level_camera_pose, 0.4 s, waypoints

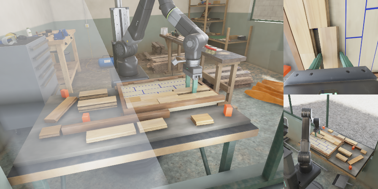R 226 379 826, 1 100 -3, -21 3 98, 59. Base. Camera 1226, -2 43 90, 100 5 0
R556595456501600497479503598059 B500500500

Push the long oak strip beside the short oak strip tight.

R557592454503599486479514597059
